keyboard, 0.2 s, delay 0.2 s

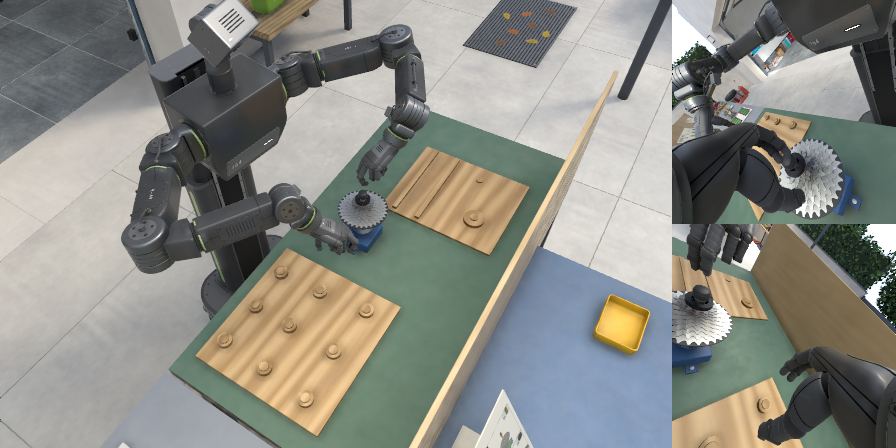R -48 1048 769, 0 100 0, 100 0 -3, 60, tips 12 3 105, 20 76 105, 5 76 105, -8 34 55, -18 33 50. L 52 1036 986, -1 100 -1, 86 2 51, 40, tips 12 -13 104, 20 -66 105, 5 -66 105, -8 -33 55, -18 -32 50. Base. Camera 1259, -3 78 63, 100 4 0

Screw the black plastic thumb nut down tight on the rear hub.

R> x1 L> d16 f1 w15 q8
